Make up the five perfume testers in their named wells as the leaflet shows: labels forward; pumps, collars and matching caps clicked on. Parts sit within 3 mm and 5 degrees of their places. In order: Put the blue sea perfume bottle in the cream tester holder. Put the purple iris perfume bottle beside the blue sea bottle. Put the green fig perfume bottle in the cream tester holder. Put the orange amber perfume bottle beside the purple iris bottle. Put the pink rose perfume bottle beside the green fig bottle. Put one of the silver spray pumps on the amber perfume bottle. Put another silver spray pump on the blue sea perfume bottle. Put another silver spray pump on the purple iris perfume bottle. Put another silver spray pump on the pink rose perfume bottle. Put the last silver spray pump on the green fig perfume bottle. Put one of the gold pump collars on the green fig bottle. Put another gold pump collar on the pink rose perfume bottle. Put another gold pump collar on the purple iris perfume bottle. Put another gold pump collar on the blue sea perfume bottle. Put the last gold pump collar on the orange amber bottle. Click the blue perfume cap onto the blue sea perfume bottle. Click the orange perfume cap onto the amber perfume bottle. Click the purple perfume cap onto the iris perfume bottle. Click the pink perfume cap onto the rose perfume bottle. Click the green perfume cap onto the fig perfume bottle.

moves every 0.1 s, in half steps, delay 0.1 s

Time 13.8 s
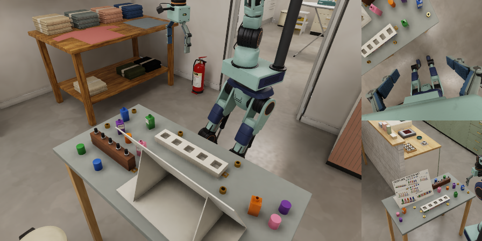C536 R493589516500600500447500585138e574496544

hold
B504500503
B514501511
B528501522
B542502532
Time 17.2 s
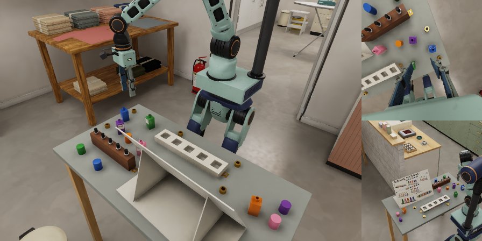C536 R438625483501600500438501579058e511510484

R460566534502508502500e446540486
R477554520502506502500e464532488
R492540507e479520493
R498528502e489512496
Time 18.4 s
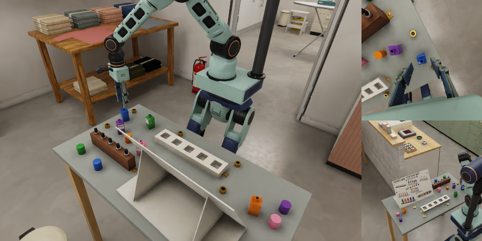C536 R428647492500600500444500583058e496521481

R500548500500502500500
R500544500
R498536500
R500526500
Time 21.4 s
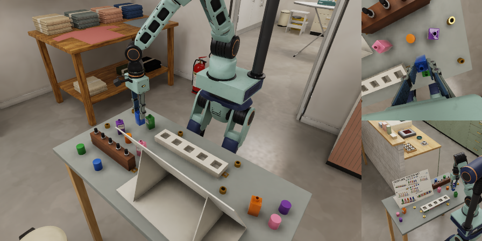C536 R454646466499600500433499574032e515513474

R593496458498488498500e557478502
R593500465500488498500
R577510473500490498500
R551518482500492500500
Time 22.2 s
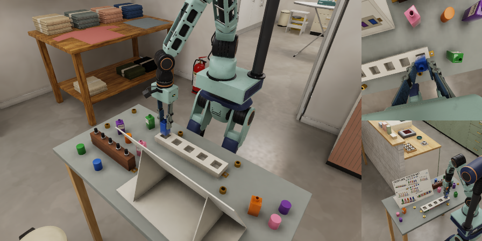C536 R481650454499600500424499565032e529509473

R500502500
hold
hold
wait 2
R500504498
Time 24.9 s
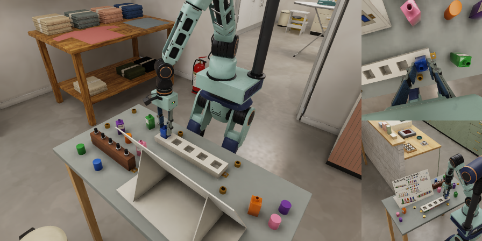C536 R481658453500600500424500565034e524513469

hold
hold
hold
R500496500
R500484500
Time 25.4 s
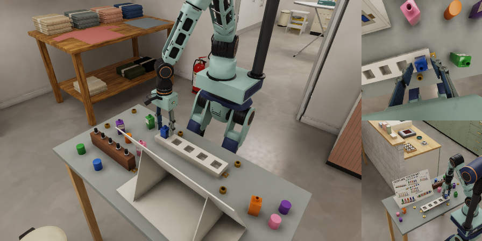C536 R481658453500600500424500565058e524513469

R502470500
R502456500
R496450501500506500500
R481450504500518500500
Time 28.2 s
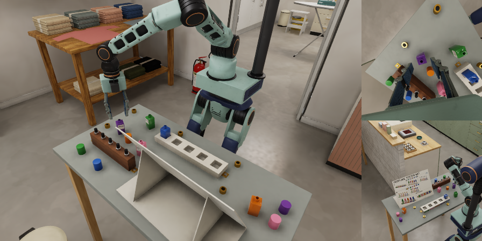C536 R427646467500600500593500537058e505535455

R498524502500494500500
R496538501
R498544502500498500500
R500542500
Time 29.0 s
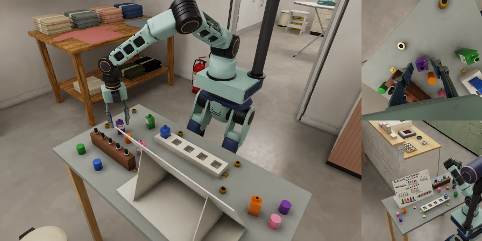C536 R427659467501600500592499540058e500542454

hold
hold
hold
R500500500500500500464
hold
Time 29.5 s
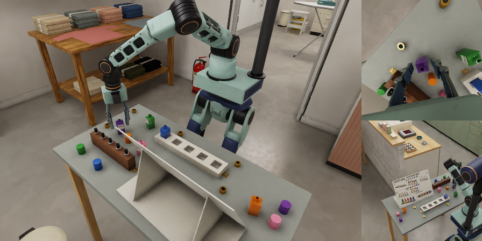C536 R427660467500600500592500540058e500542454

hold
hold
hold
hold
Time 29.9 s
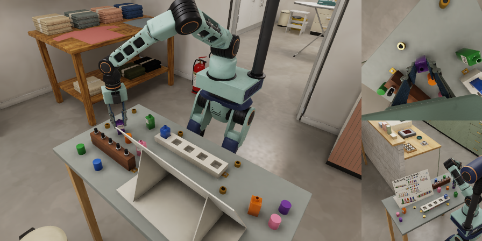C536 R427660467500600500592500540032e500542454

hold
hold
R500490500
R500474500
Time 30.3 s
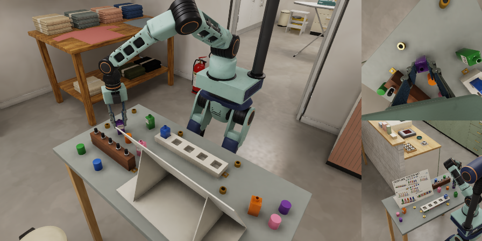C536 R427660467500600500592500540032e500542454

R505452497500492500500
R513434495500478500500e531460509
R533436489500462500500e545450510
R562450478500446500500e557442512
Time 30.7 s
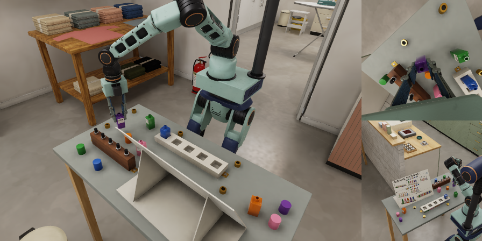C536 R428651466500600500589500546032e504536456

R580466472500436500500e564440516
R586476469500434498500
R588478470500434498500
R590480470500434498500
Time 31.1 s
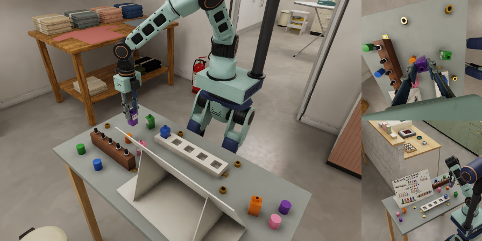C536 R444642460499600500559501580032e518523459

R590480470500434498500
R588480470500434498500
R586480469500434500500
R588480470500434500500
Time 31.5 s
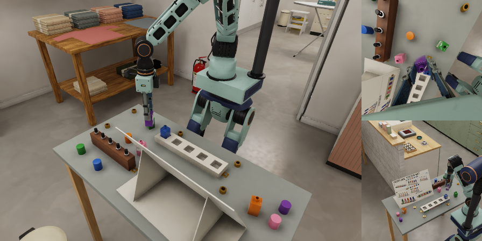C536 R466637453500600500507500600032e530512467

R590486470500434498500e545472536
R586498469500436498500
R580518472500436498500
R569544476500434500500
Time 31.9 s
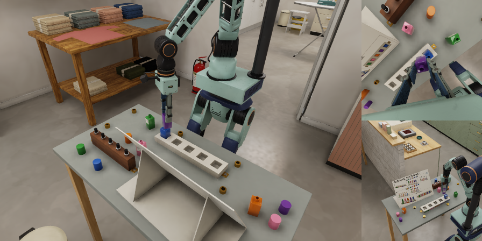C536 R483635446500600500463500593032e541505475

R549558482500440500500
R524558491500456498500
R509546498498474498500
R502532500498488500500
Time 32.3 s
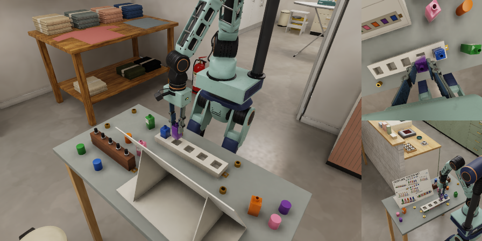C536 R494648442500600501426500567032e540507472

R500518502
R500510500
R500504500
hold
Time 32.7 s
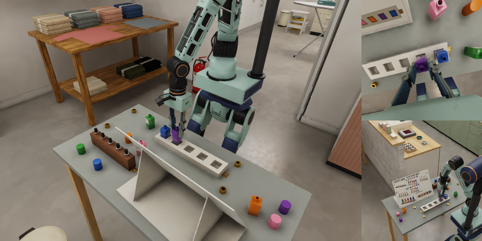C536 R494652442500600500424500565032e537509469

hold
R500502500
R498506498
R499508496
R499508496
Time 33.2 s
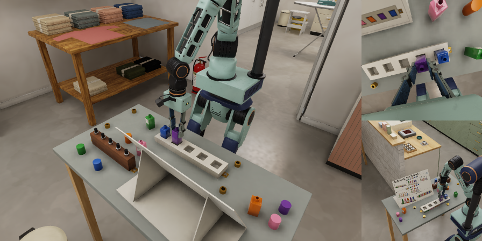C536 R493653442500600500424500565032e536510468

R500510500
R500510500
R500510500
R500510500
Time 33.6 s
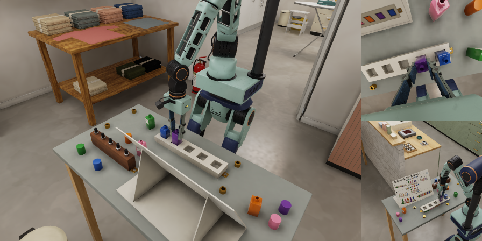C536 R493655442500600500424500565032e535511467

R500510500
R500510500
R500510500
R500510500
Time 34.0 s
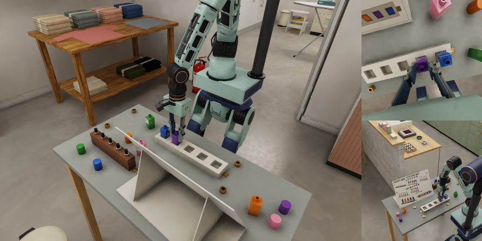C536 R493657442500600500424500565032e534512465

R500510500
R500500500
hold
hold
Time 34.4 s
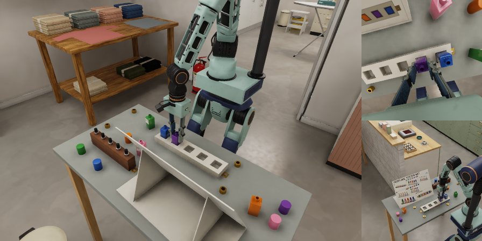C536 R493658442500600500424500565032e534513465

hold
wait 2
R500500500500500500526
hold
hold
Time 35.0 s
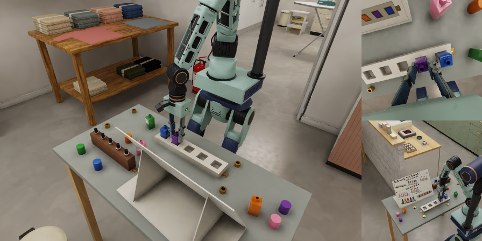C536 R493658442500600500424500565034e533513465

hold
hold
hold
R500498500
R502482500
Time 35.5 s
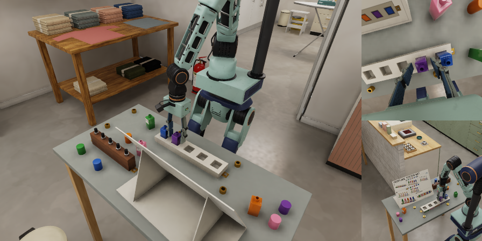C536 R493658442500600500424500565058e533513465

R500462502500498500500
R497442505500486500500
R489434514500470500500
R468446534500450500500
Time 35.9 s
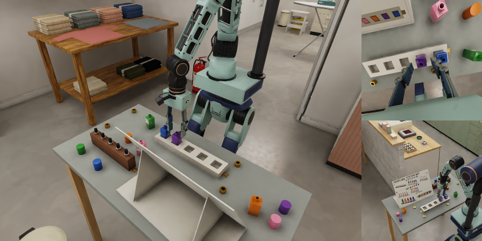C536 R493648442500600499419500559058e536509470

R445468556502436500500
R435484568502430500500
R434492570500428500500
R434494570500428500500
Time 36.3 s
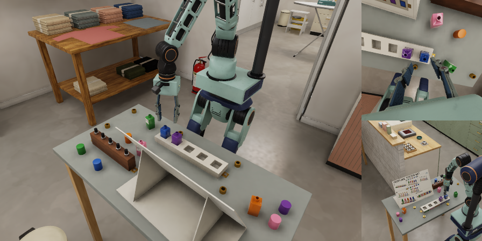C536 R481642455500600500401500515058e532504482

R434496570502430500500
R434498570502428500500
R436502568500430502500e461504522
R450510555500444502500
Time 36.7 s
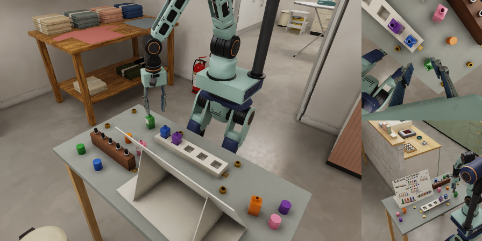C536 R469641469501600500405501468058e522503489

R468520536502460502500
R484524517502478500500
R495522505
R498514500
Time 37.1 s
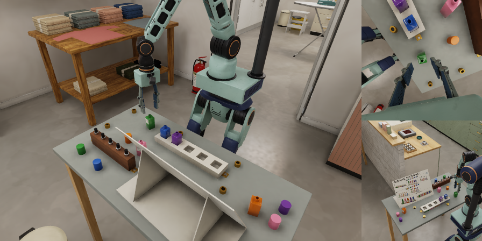C536 R461645478501600500420501439058e514506491

R500508500
hold
hold
hold
R500512500
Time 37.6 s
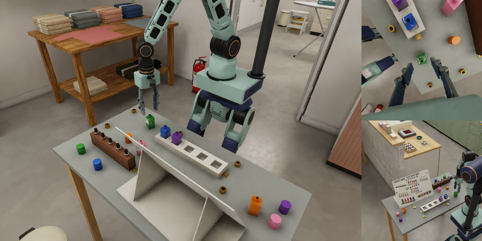C536 R461647477500600500420501440058e513506490

R500526502
R499538504
R500544502
R500542500
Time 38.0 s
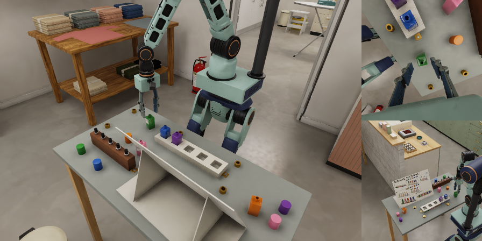C536 R461652478501600500420501440058e509509488

R500534498
R500524500
R500514502
hold
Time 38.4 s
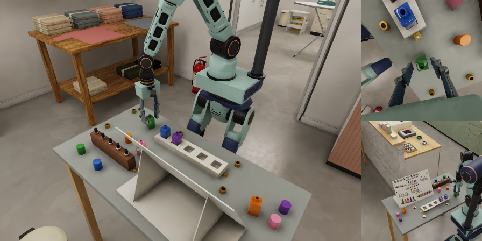C536 R461659478501600500420501440058e504513486

hold
hold
R500500498500500502464
hold
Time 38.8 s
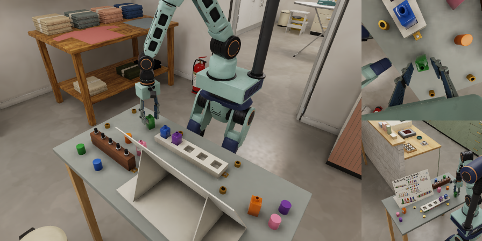C536 R461660478500600500420500440058e503513486

R500500500
hold
hold
hold
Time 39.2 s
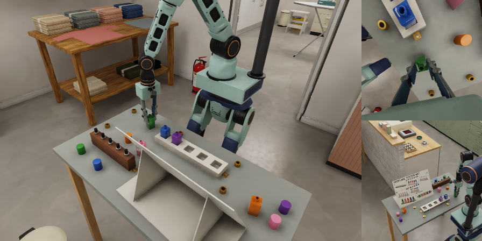C536 R461660478499600500420500440032e503513486

hold
hold
R500492500
R500476500
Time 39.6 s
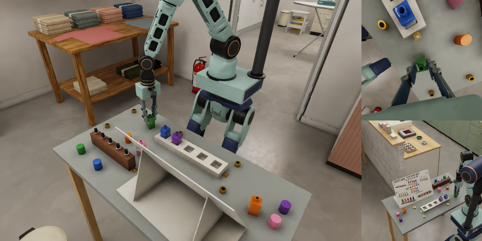C536 R461660478499600500420500440032e503513486

R507458497500508500500
R519446496500522498500
R539452490500540498500
R561472480500556500500
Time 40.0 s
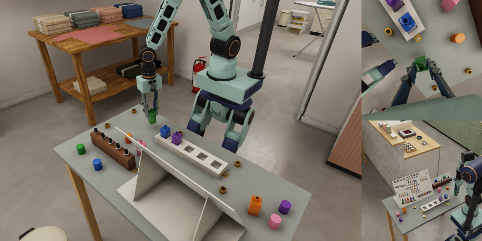C536 R463652477500600500416500446032e510508488

R579488474500566500500e565482483
R582496468500568498500e563488481
R581498464500568498500e557490483
R580496462500570498500
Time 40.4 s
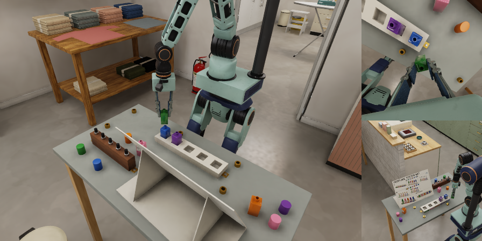C536 R481648471499600500400499497032e525504485

R579496457500570498500
R575498455500570498500
R570498451500570498500
R569496445500570500500
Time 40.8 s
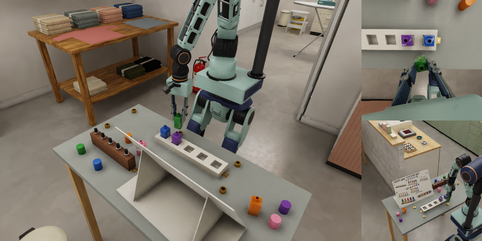C536 R497648461500600500412500548032e537502482

R568496441500570500500
R564496440498570498500
R561496435498572498500e558512478
R557496432498572500500e563518472
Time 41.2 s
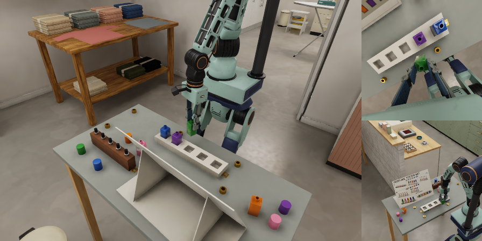C536 R510647449500600501443499582032e549503478

R554496430500570500500e563522472
R550496429500570500500e559526472
R545498424498570500500e558530469
R541498421498570500500e558534467
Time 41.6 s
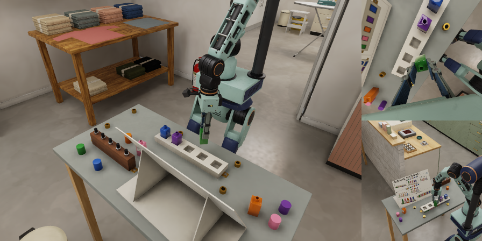C536 R523646432500600501500499600032e563508472

R537498420498570500500
R535500420500570500500
R529508431500562500500
R519518449498546500500
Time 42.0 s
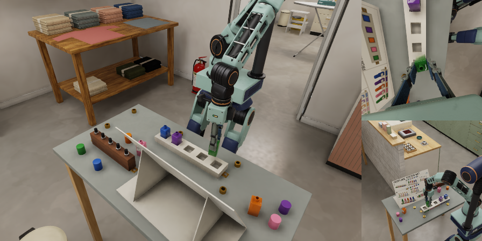C536 R531646414500600501550499587032e576517463

R510524471498530500500
R502522490498514500500
R498516498
R498508502
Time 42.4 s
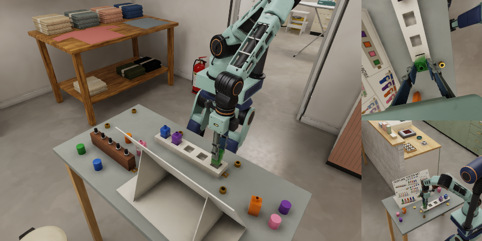C536 R533651409500600500565500576032e579524458

R500504502
hold
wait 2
R500502498
R501506496
